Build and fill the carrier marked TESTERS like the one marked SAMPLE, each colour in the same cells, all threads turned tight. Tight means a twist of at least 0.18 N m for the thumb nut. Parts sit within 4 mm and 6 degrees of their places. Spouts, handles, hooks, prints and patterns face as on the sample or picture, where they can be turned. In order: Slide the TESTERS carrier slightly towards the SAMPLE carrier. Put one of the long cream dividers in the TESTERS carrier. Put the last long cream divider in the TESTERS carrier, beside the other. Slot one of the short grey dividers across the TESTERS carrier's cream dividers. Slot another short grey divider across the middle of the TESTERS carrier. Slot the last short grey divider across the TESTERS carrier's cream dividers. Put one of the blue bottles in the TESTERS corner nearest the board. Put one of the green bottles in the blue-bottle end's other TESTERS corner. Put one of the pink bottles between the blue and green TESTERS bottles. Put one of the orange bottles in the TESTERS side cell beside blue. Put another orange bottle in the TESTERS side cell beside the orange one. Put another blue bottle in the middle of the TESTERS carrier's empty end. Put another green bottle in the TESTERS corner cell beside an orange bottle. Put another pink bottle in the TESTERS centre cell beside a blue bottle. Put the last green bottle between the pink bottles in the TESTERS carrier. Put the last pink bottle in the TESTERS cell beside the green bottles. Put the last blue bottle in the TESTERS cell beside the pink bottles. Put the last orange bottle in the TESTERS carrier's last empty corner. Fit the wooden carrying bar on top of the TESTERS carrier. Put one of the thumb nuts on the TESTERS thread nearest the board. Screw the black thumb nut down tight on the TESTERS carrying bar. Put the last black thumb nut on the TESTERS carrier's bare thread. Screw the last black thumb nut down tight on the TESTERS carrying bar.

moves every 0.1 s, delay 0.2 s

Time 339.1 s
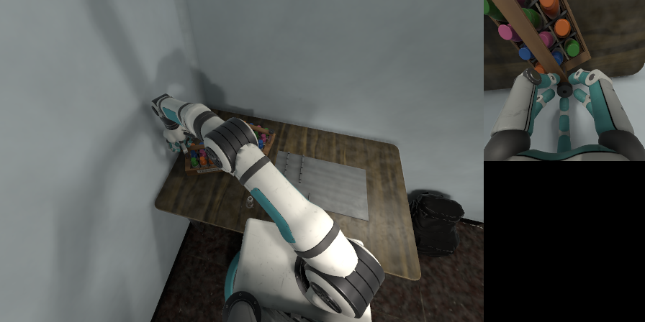C559 R430689386500600500410500457035t500474646i524492647m515520647r485521647l476492647e495590315

R501498499500447501500
R501498499500446501500
R501499499500446500500
R501499498501447500500
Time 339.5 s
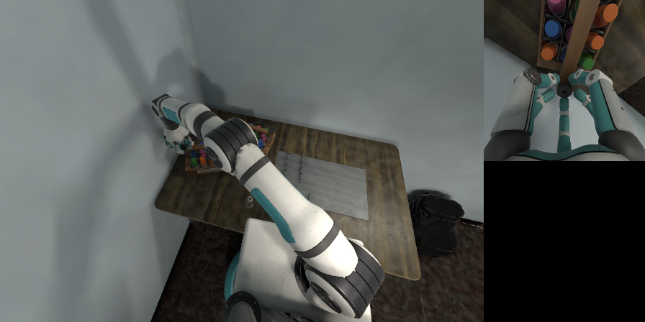C559 R430689386500600500466500406035t500474646i524492647m515520647r485521647l476492647e495590315

R501499498501447500500
R501498499500450500500
R501498499500468500500
hold
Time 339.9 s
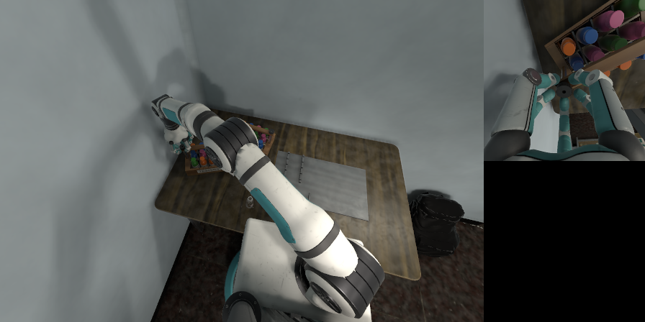C559 R430689386500600500541500409035t500474646i524492647m515520647r485521647l476492647e495590315

hold
hold
Rt500503500i497501500m498497500r502497500l503501500
Rt500504500i495502500m497496500r503496500l505501500
Rt500504500m497496500
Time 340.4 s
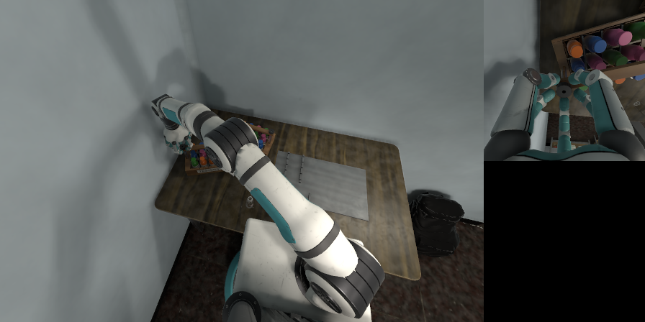C559 R430689386500600500550500414035t500474646i524492647m515520647r485521647l476492647e495589315

Rt500504500i495502500m497496500r503496500l505501500
Rt500504500i495502500m497496500r503496500l505502500
Rt500504500i495502500m497496500r503496500l503501500
Ri499500499m500499499r500500499l500500499
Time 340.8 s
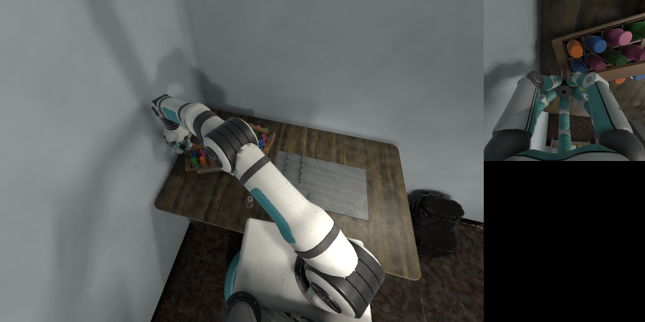C559 R430689386500600500550500414024t500480646i519494647m511516647r488516647l481494647e495589315

Rt500504498i492503496m495494496r505494496l508503496
Rt500509495i485505491m491488492r509488492l516505492
Rt500512493i480506489m488484489r512484489l520506489
R501499499i481506488
R501499499
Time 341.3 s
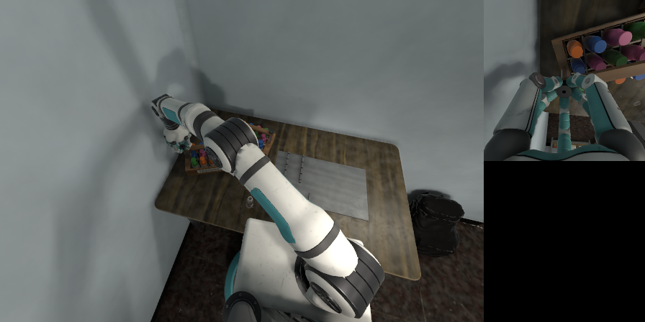C559 R430689386500600500550500414020t500482646i517495647m510514646r489515646l482495647e495589315

R501500499500511500500i481505489
R501500499500532500500
R501500499500548500500
R501500499500553500500
R501500499500553500500
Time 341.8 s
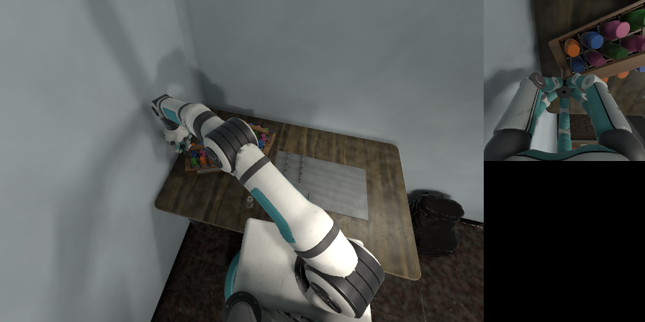C559 R430689386500600500522500402020t500482646i517495646m511514646r489515646l482495647e495590315

R501500499500553500500
R501500499500554500500m488486489l519503489
R501500499500554500500
R501500499500553500500
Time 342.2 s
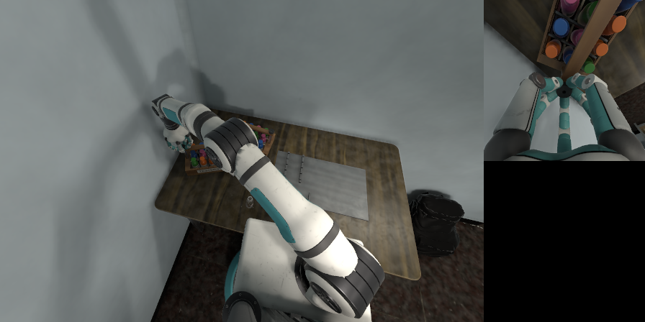C559 R430690386500600500447500416020t500482646i517495647m511514646r489515646l482495647e495590315

R501500499501553500500
R501500499500554500500
R502500499500554500500
R502500499500553500500
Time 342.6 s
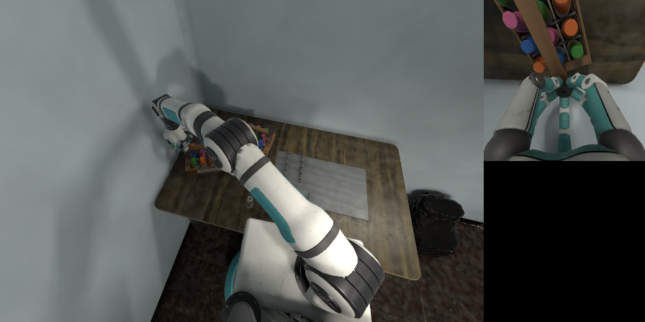C559 R430690386500600500402500478020t500482646i517495647m511514646r489515646l482495646e495590315

R502500499500553500500i481504489m487487489r511486490
R502500499500554500500
R502500499500554500500
R502500499500553500500
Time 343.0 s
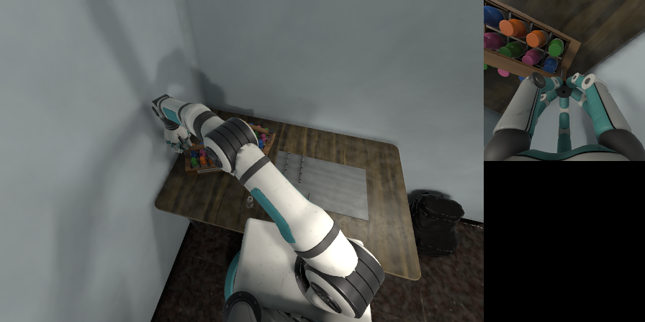C559 R430690386500600500411500546020t500482646i517495647m511514646r489515646l482495646e495590315

R502500499500553500500
R502500499500553500500
R502500499500553500500
R502500498500542500500m487488490l519502489
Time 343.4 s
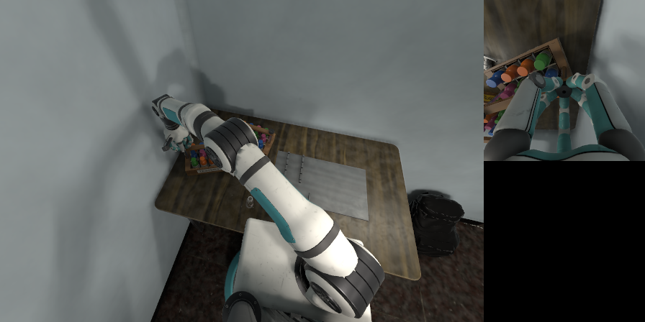C559 R430690386500600500479500598020t500482646i517495647m510514646r489514646l482495646e495590315

R502500498500521500500
hold
hold
Rt500509495i485503492m490490493r508490493l514502492
